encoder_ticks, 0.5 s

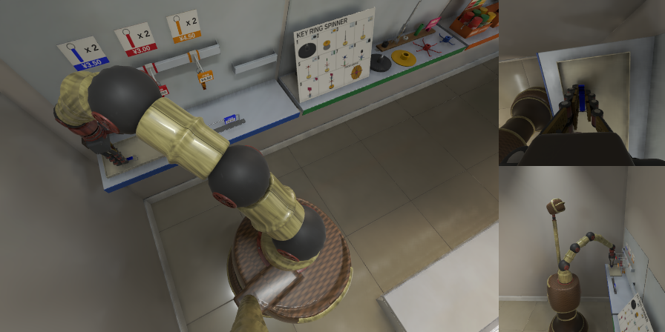R joints -25 42 14 72 0 51 -48, 681 304 36, 0 0 -100, 96 -29 0, 11. Torso joints 155. Base. Camera 31 158 826, 35 -28 -89, -61 -79 1
1764,2529,2202,2873,2048,2628,1498,11,155,0,0,2048

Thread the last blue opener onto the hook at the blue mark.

1778,2320,2296,3087,2056,2271,1723,0,155,0,0,2048
